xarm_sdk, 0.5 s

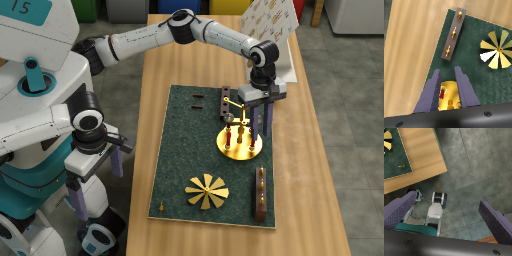R 398 -188 1197, 0 0 -100, 0 -100 0, 128. L 612 288 1059, 14 -15 -98, -65 -76 2, 28. Base. Camera 888 -716 2137, -31 62 -72, 88 47 2
right.set_servo_cartesian([398.1, -187.7, 1197.0, -179.9, -0.1, -0.1])
right.set_gripper_position(850)
left.set_servo_cartesian([612.3, 288.4, 1058.5, 178.8, -11.9, -40.4])
left.set_gripper_position(186)
base.move(0.0, 0.0, 0.0)

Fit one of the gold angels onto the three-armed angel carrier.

right.set_servo_cartesian([398.1, -187.5, 1197.1, -179.9, -0.1, -0.1])
left.set_servo_cartesian([649.5, 249.6, 989.3, 180.1, -14.2, -49.9])
